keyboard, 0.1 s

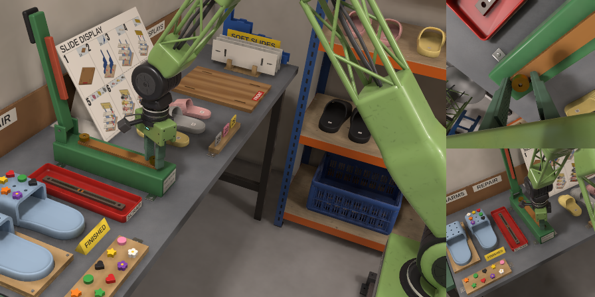R -103 765 1089, 0 100 0, -66 0 75, 34. Camera 834, 5 54 84, 100 -10 0

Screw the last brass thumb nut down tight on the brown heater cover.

> q9
